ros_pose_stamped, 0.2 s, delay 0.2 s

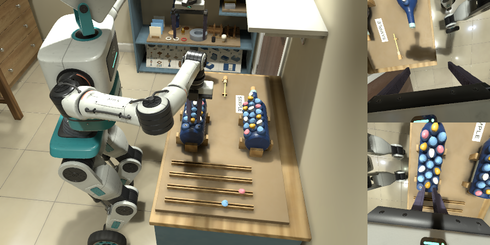R 436 -104 171, 0 0 -100, 99 -15 0, 23. L 431 383 253, 0 0 -100, -99 12 0, 128. Base. Camera 385 -976 988, 1 72 -69, 100 -1 0
right_pose: {position: {x: 0.4360, y: -0.1036, z: 0.1706}, orientation: {x: -0.758, y: -0.652, z: -0.003, w: 0.000}}
right_gripper: {position: 0.0233}
left_pose: {position: {x: 0.4307, y: 0.3831, z: 0.2534}, orientation: {x: -0.663, y: 0.749, z: 0.001, w: 0.000}}
left_gripper: {position: 0.1280}
base: {forward: 0.0000, left: 0.0000, turn_left: 0.000}

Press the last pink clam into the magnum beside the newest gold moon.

right_pose: {position: {x: 0.4851, y: -0.1790, z: 0.1721}, orientation: {x: -0.886, y: -0.463, z: -0.002, w: 0.000}}
right_gripper: {position: 0.0333}
left_pose: {position: {x: 0.4308, y: 0.3829, z: 0.2533}, orientation: {x: -0.663, y: 0.749, z: 0.001, w: 0.000}}
base: {forward: 0.0002, left: 0.0000, turn_left: 0.000}
